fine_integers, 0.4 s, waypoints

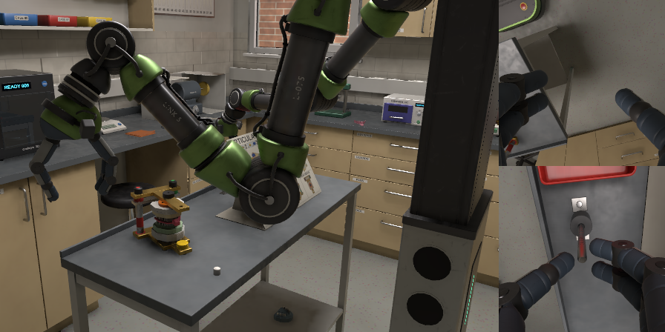R 712 -402 133, -1 0 -100, -100 -1 1, 14, tips 0 -15 146, 12 15 146, -12 16 146. L 388 458 333, 0 0 -100, 40 91 0, 60, tips 0 39 145, 12 -38 146, -12 -38 147. Base. Camera -229 887 590, 52 -80 -29, -83 -55 2
71167,-40206,13251,22240,-22042,-147,1382,0,-1539,14567,1151,1529,14641,-1151,1576,14635,38760,45802,33316,-6480,-30735,-67,5985,0,3911,14530,1151,-3789,14631,-1152,-3779,14682,0,0,0

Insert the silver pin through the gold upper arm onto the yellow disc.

71222,-40244,13242,22240,-22039,-147,0,0,-596,14572,1151,749,14649,-1151,873,14639,38770,45796,33317,-6481,-30739,-25,6033,0,3937,14532,1152,-3820,14633,-1152,-3731,14683,40,-1,-1
